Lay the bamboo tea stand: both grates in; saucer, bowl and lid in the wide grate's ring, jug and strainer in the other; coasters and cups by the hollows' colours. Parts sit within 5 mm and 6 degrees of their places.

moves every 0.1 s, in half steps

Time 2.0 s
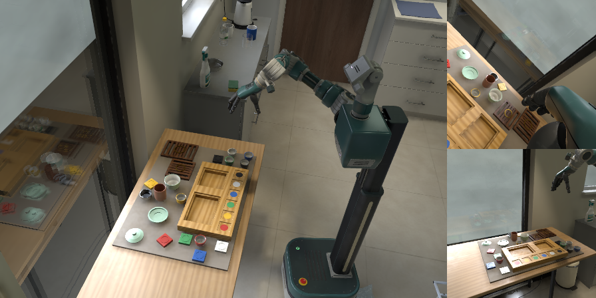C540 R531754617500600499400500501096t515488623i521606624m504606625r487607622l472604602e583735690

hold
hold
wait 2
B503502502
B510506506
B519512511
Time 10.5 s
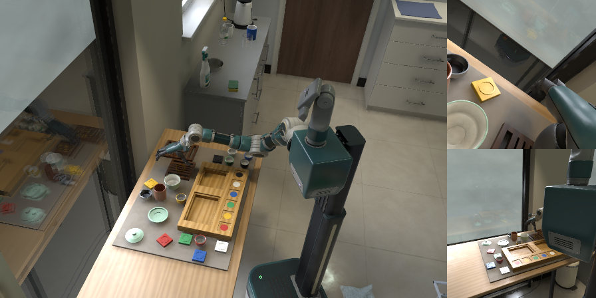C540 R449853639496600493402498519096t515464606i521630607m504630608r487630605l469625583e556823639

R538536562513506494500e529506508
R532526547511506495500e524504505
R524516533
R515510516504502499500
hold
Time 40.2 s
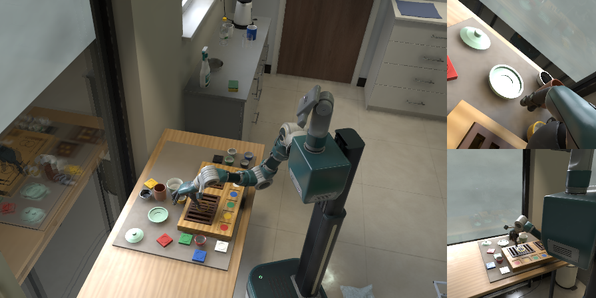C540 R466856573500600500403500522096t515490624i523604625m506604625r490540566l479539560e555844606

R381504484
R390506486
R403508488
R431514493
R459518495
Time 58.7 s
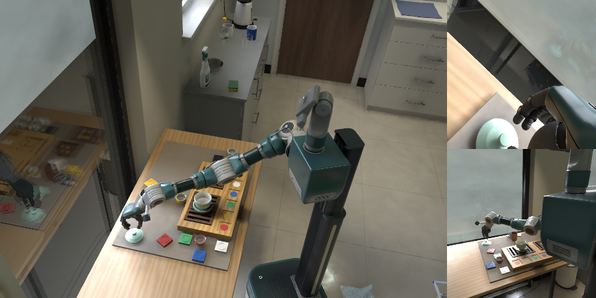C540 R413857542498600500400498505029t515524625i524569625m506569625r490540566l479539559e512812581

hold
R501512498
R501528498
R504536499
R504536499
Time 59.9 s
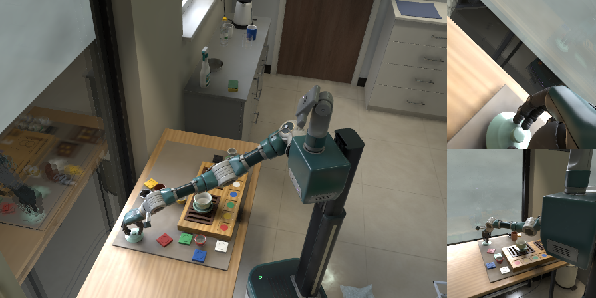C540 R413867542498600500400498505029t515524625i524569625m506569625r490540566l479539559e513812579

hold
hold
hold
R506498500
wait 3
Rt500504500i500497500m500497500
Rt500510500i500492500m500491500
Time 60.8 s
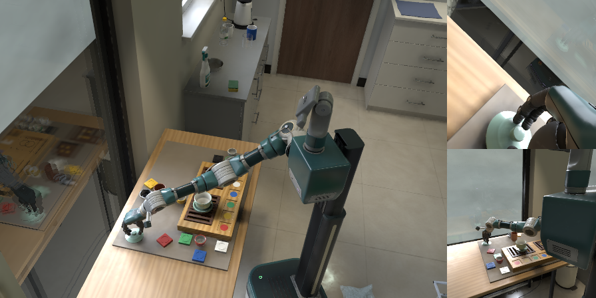C540 R413867542498600500400498505028t515525625i524568625m506568625r490540566l479539559e513813579

Rt500505500i500495500m500497500
Rt500506498i500497499m500497499r500500499l500500499
Rt501509497i499496499m500496498r500500497l501500497
Rt500507498i499497499m500496499
Rt500504500m500498500r500500497
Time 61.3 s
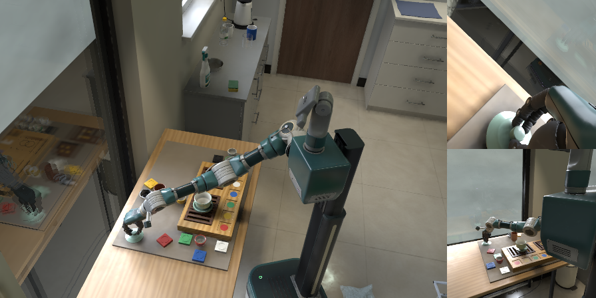C540 R413867542498600500400498505014t515533624i524563625m506562624r490540563l479539557e513813579

Rt500504499i500496499r500500497l500501498
R501498498i500497499
Rt501505499r500501498l500501498
Rr499501498l500501498
R504498499
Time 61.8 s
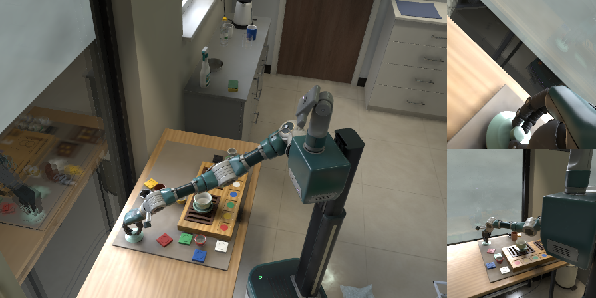C540 R413867541498600500400498505014t515533624i524562625m506562625r490541559l479541554e513812579

R504496499
R504486499
R506472500
R521452509500502500500
R543438519i499496499m500498499r500501499
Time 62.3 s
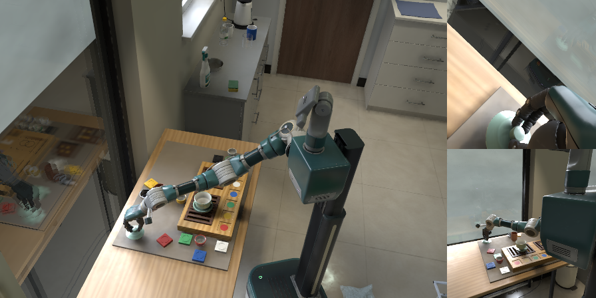C540 R416860542498600500400498506014t515533624i524563625m506562625r490541559l478541553e514814582

R569438530499504498500t500506498
R588446539501506498500t500507498m500497499l500500499
R602452546502506499500t500508498i499495499r500501498e546548572
R610454550500508500500l500501498e548542574
R612456551499508498500t501507498
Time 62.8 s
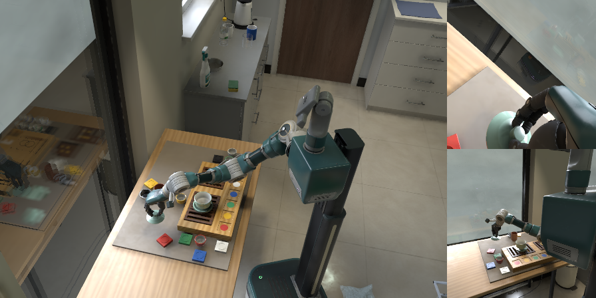C540 R440847554498600500401498512014t515533624i523562625m506562625r490543557l478541552e525827600

R612458551501508498500
R612460551501508498500
R614460551501510498500
R615462552501510498500
R615464552501508498500e549512555
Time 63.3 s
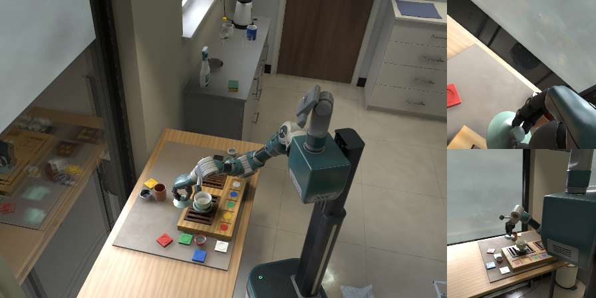C540 R469837568498600500402498519014t515533624i523562625m506562625r490543557l478542551e539834614

R608470550499506498500e548508553
R599480547499506498500
R576498532501504498500
R549514519
R523516508
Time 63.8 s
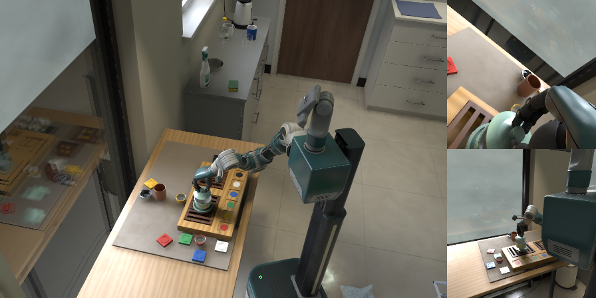C540 R488836577498600500402498522014t515533624i523562625m506562625r490543557l478542551e551837625

hold
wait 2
R504498499
hold
R504502499
R503512497
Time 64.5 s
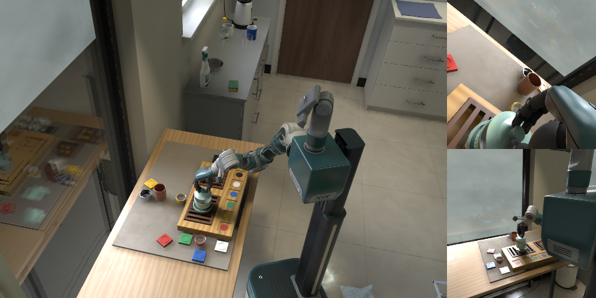C540 R488836577499600501402499522014t515533624i523562625m506562625r490543557l478542551e553837626

R503520497500502500500
R502520499
R502516499
R502514499
R501512498
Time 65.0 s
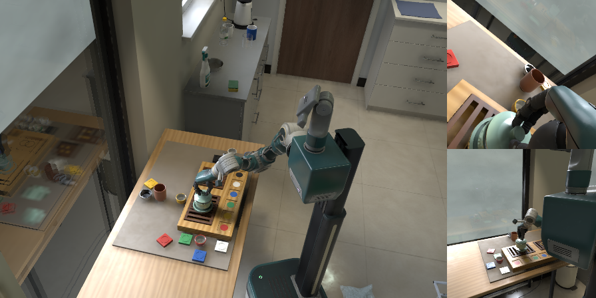C540 R488841577499600501403499523014t515533624i523562625m506562625r490543557l478542551e556838627

R501510498
hold
R504502499
hold
hold
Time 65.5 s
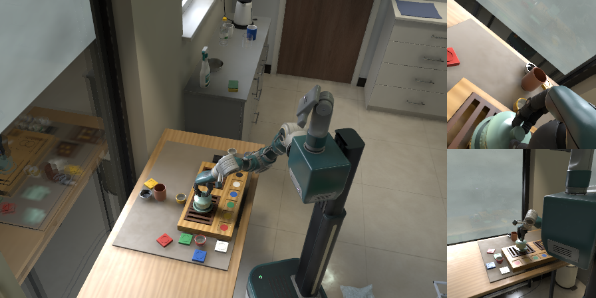C540 R488843577499600500403499523014t515533624i523562625m506562625r490543557l478542551e557838627

hold
hold
R501498498
R501500498
R501500498
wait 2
Rt501504499i500497499m500498499
Rt500501500i500499500m500499500
Rt500499500i500501500m500501500
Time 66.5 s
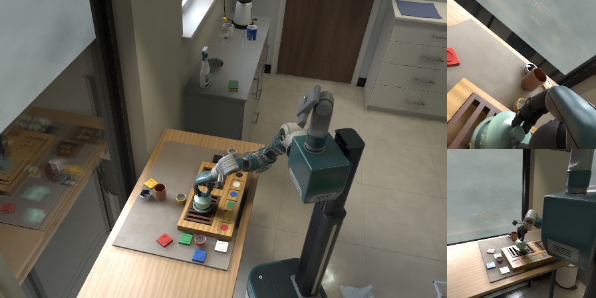C540 R488843577499600500403499523014t515533624i524562625m506562625r490543557l478542551e557838627

Rt500499500i500502500m500502500
Rt500498500i500503500m500503500
Rt500497500i500503500m500503500
Rt500492500i500507500m500507500r500499502l500499502
Rt500489500i500509500m500510500l501498503
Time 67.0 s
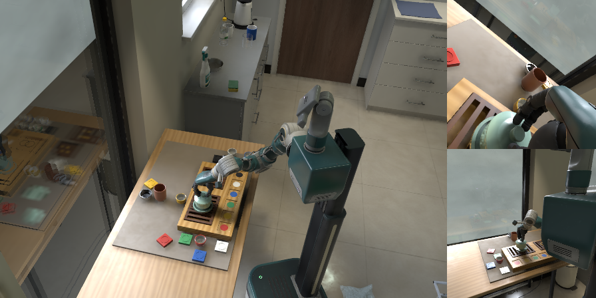C540 R488843577499600500403499523027t515526624i524569625m506568625r490542557l478541552e557838627

Rr500498506l501498506
Rr500500504l500500504
Rr500499503l500500502
Rr500500502l500500502
Rr500500502
Rr500500502
R502494499r500500502l501500501
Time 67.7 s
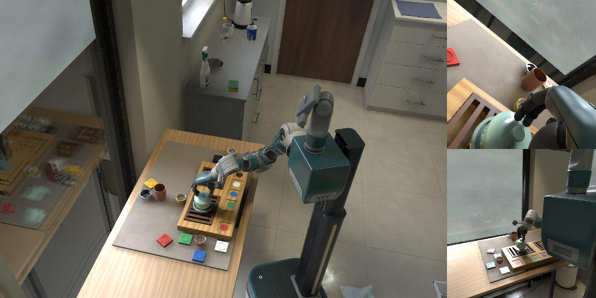C540 R488843577499600500403499523040t515519624i524574625m506574625r490541564l478540558e557838627

R502482499
R496468501
R485460504r500499501l500499501
R463466515
R431482528
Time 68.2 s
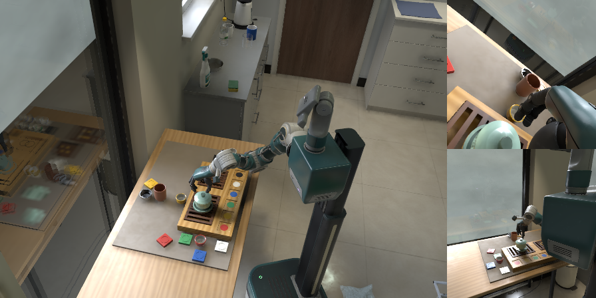C540 R484836579499600500403499523040t515519624i524574625m506574625r490540566l479539559e551836626

R405498538
R391512541e462474511
R385520543
R382524546
R387524547
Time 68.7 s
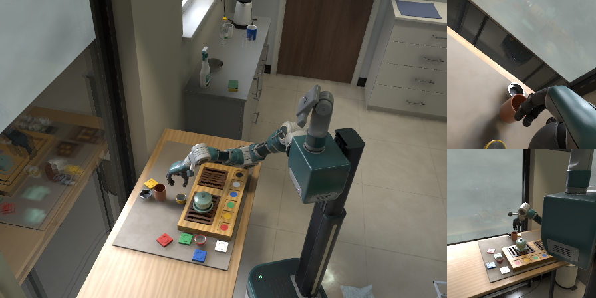C540 R456839590500600500403500523040t515519624i524574625m506574625r490540566l479539560e540830626

R396524544
R413526537
R443528525
R470526513
hold
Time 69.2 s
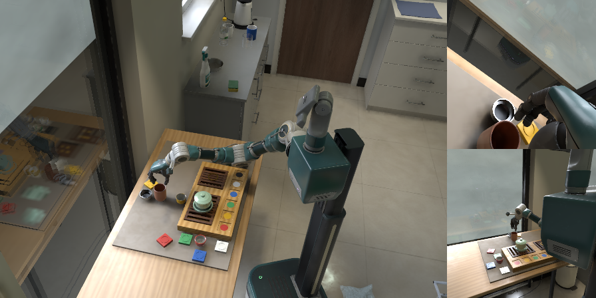C540 R436845598500600500403500523040t515519624i524574625m506574625r490540566l479539560e533826624

R500504500
hold
hold
R504516499500498500500t500495500i500504500m500504500
R504532499t500490500i500510500m500510500
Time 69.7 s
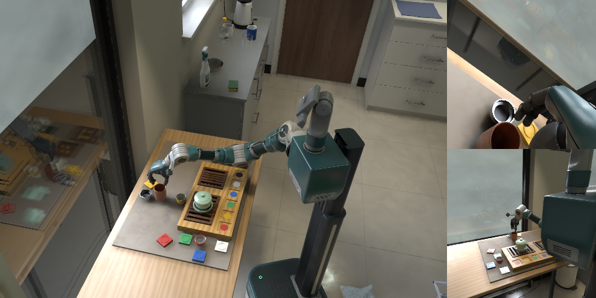C540 R436847598499600500403499523042t515519624i524575625m506575625r490540566l479539560e533826624

R504542499t500489500i500511500m500511500
R504542499
R504536499i500503500
R503524497
R501512498
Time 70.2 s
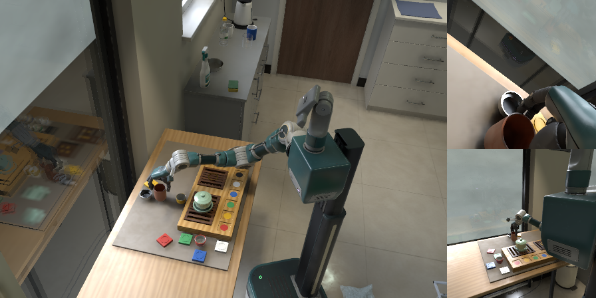C540 R436857599499600500403499522063t515508624i524586625m506586625r490540566l479539560e536829623

hold
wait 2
R504498499
Rt500503500i500497500m500497500
Rt500509500i500492500m500492500
Rt501503500i500499500m500499500
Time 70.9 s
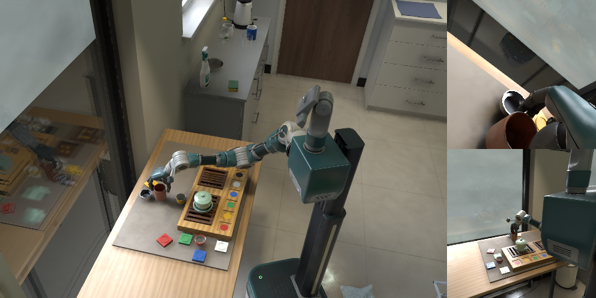C540 R436858599499600500403499522057t515511624i524583626m506583625r490540566l479539560e536829623

Rt501512499i499495500m500495500r500501498l500501498
Rt502521497i499491499m500492498r500500497l501500497
R501498498t502528494i499486498m500487497r500500497l501501497
Ri499486498r500500497l501501497
Rt502528494i499483498m500485497r500500497
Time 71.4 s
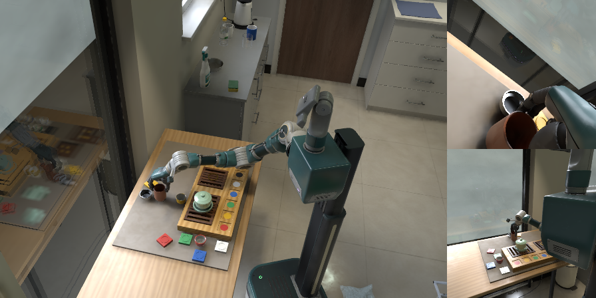C540 R436858598499600500403499522050t515516624i524581625m506580625r490540563l479540556e536829623

Rr500500497l500500498
Rr500500497l500500498
Rt503529493l500500498
Rt503528494i498485498m499487497r500501497l500501498
R503496497
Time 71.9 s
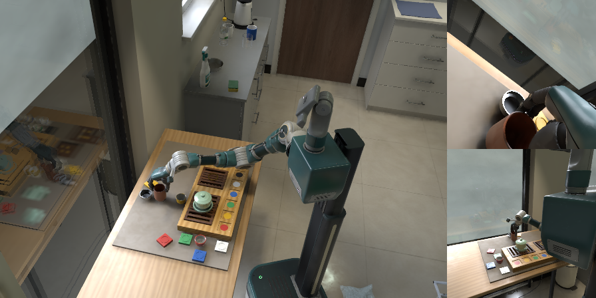C540 R436858598499600500403499522050t515515624i524581626m506580625r490540558l479540553e536829623

R503486497t503527494l500501498
R506474498
R521458507t502526494m500488497r499501499l500501499
R542448517i499486498
R573448529r500501499
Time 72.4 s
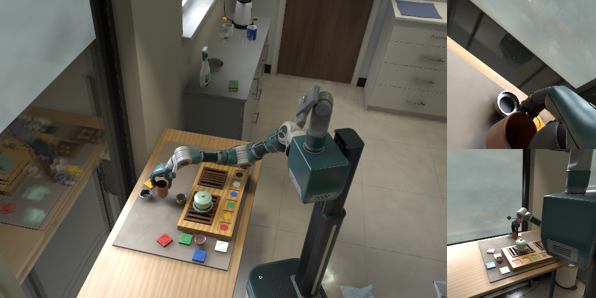C540 R440850600499600500403499522050t515515624i524581625m506579625r490542556l478542551e538828626

R596456539r500502499
R609464546e577496574
R612470549
R612476551
R614480551
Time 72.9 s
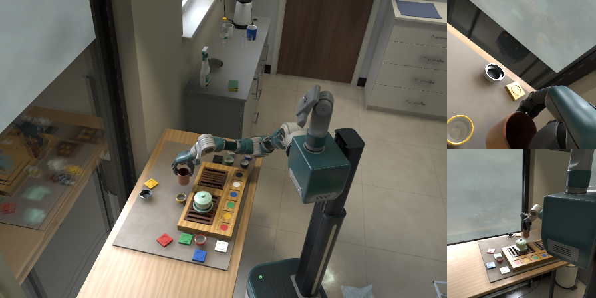C540 R467842612498600500402498522050t515515624i524581625m506579625r490543556l478542551e558828644

R615482552
R614484551
R605488547
R593494542
R569506530
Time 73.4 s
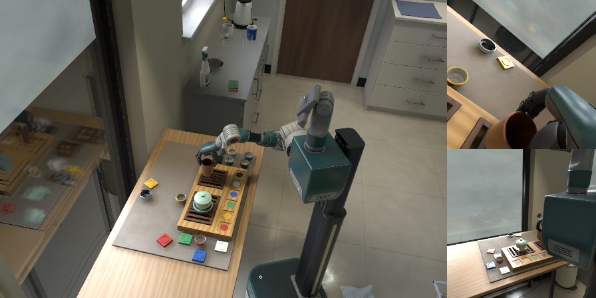C540 R494838624498600500402498522050t515515624i524581625m506579625r490543556l478542551e587825652

R543514519502502499500
R519512507
hold
hold
hold
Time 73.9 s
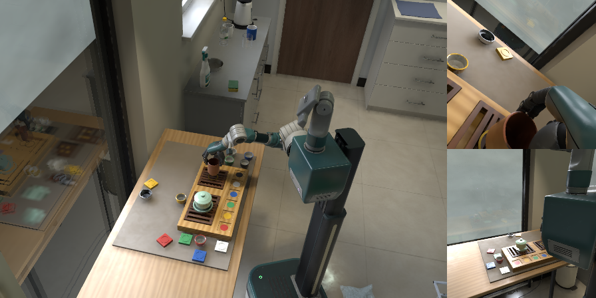C540 R500841627498600501403498522050t515515624i524581625m506579625r490543556l478542551e595825650

hold
R501508498
R501518498
R503524497
R503524497
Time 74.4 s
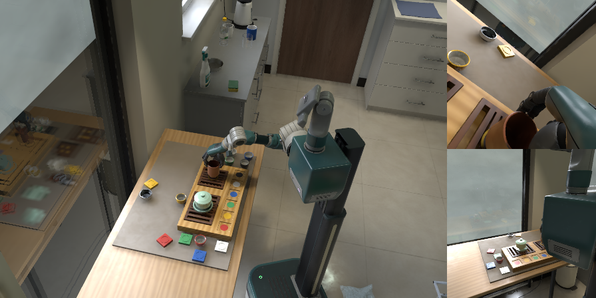C540 R500845627499600501403499522050t515515624i524581625m506579625r490543556l478542551e597826649

R501518498
R499512498
R501508498
R501506498
hold
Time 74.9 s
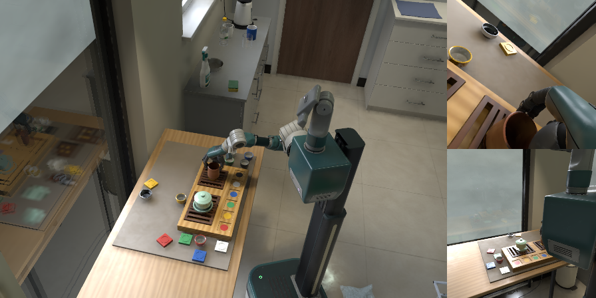C540 R500847627499600501403498522050t515515624i524581625m506579625r490543556l478542551e599827648

hold
Rt501520497i499489499m500491499
Rt500507500i500496500m500497500
R502500499t500499500i500501500m500501500
Rt500499500i500501500
Rt500499500i500502500m500502500
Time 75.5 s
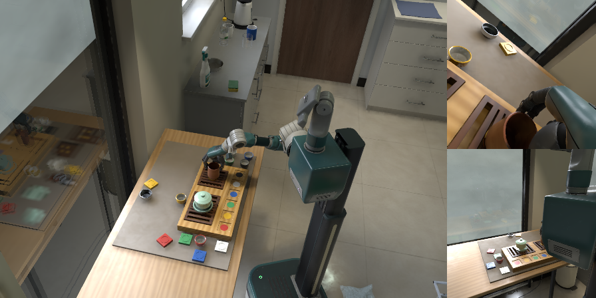C540 R500847627498600501403498522053t515513625i524582626m506581625r490543556l478542551e599826648

Rt500498500i500502500m500502500
Rt500493500i500506500m500506500r500499501l500499501
Rt501494500r500499502l500500503
Rt501496500i500503500m500503500r500498506l500499504
Ri500498500m500499500r500499504l501497504
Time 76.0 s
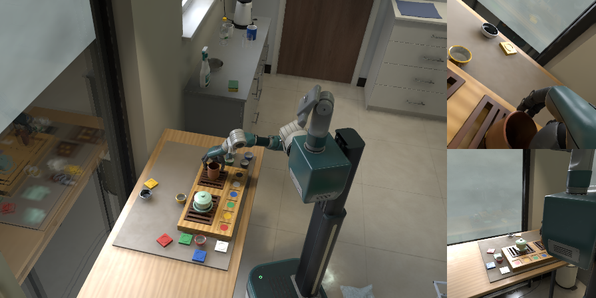C540 R500848627499600501403498522065t515507625i524588626m506587625r490542558l478541554e599826648

Rm500499500r500498506l501498505
Rt500501500r500499505
R499496498
R499484498r500500502l500500502
R498468499r500500501
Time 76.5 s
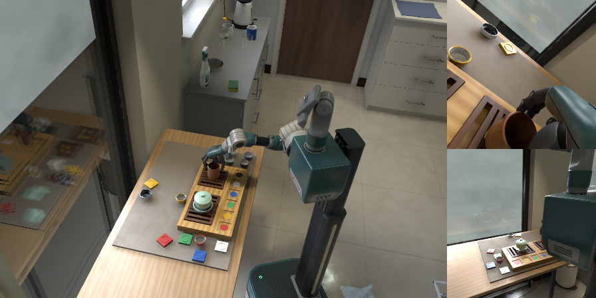C540 R500846627499600501403499522063t515508625i524586626m506586625r490540565l478539559e598826648

R491452496
R476446490
R441460477499500498500
R407482464
R382502457
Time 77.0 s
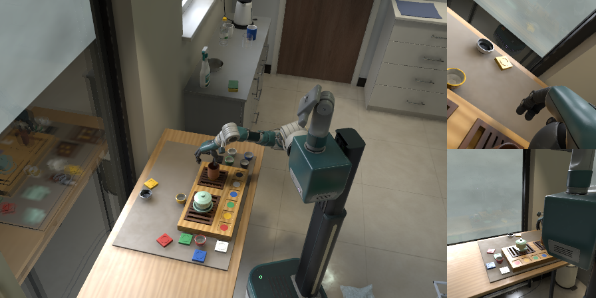C540 R488837623499600500403499523063t515508625i524586626m506586625r490540566l478539560e579824653

R375516455
R372524453499498502500
R374526453
R375530455
R375534455
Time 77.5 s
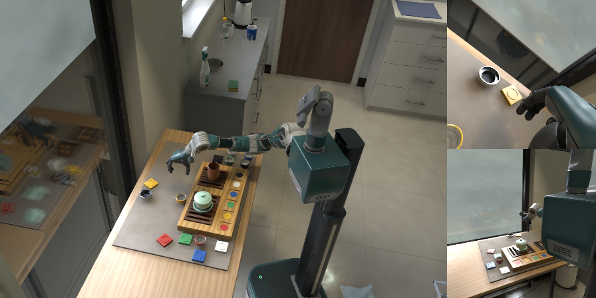C540 R455842612500600500403500522063t515508625i524586626m506586625r490540566l478539560e549825642

R375536455
R377538456
R386542458
R400544462
R430544472
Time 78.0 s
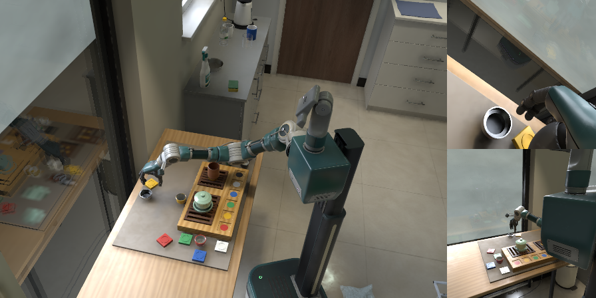C540 R424853602500600500403500522063t515508625i524586626m506586625r490540566l478539560e526821621

R462540484
R488526493
hold
hold
hold
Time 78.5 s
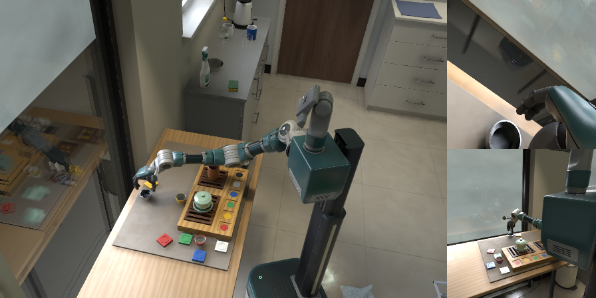C540 R418858600499600500403499522063t515508625i524586626m506586625r490540566l478539560e523821617

R500516500
R499532502
R501544502
R502542499
R501534498
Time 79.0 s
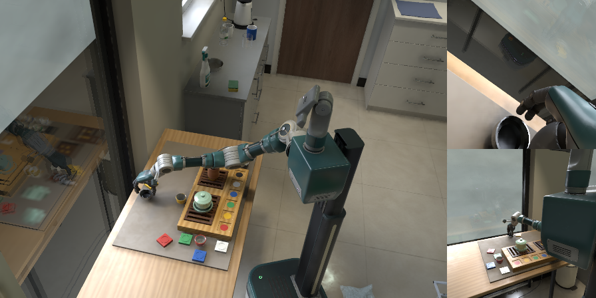C540 R418866601499600500403499522063t515508625i524586626m506586625r490540566l478539560e524822615

R502522499
R504510499
R504502499
hold
R502498499502500499500
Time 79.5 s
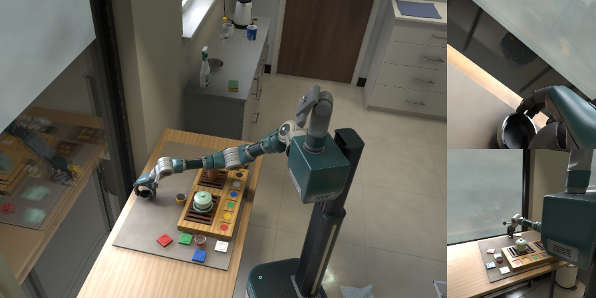C540 R418870601499600500403499522063t515508625i524586626m506586625r490540566l478539560e524823614

hold
hold
R503496497t500502500i500498500m500497500
R503492497t500507500i500493500m500495500
Rt500509500i500496500
Rt500504500i500495500m500495500
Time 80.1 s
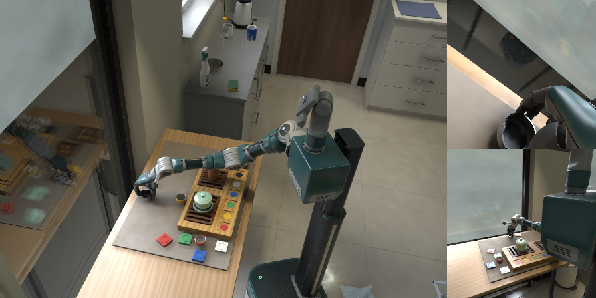C540 R418869601499600501403499522055t515512625i524582626m506582625r490540566l478539560e524822614

Rt500498500i499500500m500495500
R501498498t500504499i499496499m500497499
Rt501518498i499492499m500494499r500500497l501500498
R501496498t502530494i499487498m500490497
R503484497t502530494i499486498m500488497r500500497l501501497
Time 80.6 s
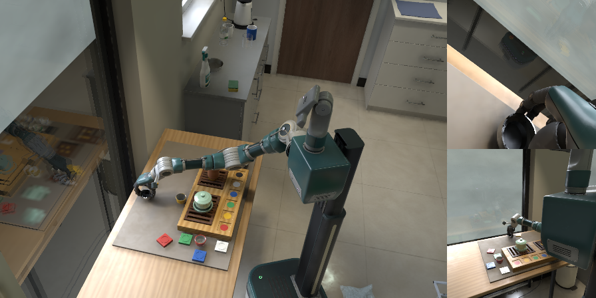C540 R418869600499600501403499522052t515513624i524581625m506580625r490540564l479539558e524822614

R506470498t502530494i498484498m500486497r500500497l501500497
R525450507i498483498r500500497
R550436515r500500497l500500498
R580434525t502528494i498484498m500487497r500500497l500500498
R603440533t502527494i499485498m500488497l500500498
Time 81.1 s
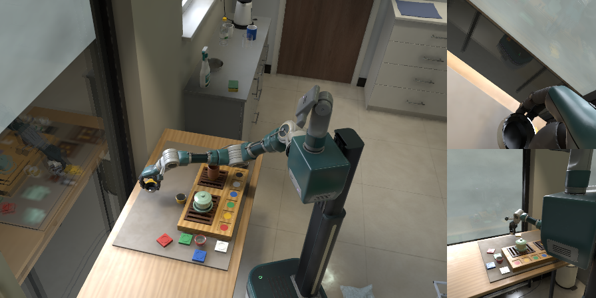C540 R427856603498600501403498522051t515514625i524580625m506579625r490540560l479540554e530824623

R617446537t502525495i499486498r500501497l500501498e578508584
R621450536t502524495m500489497l500501498e580500583
R621454536499500498500t502524496i498487499m500489498
R621456536t502523496i498487498m500490498r500501499l500501499
R621454538l500501499
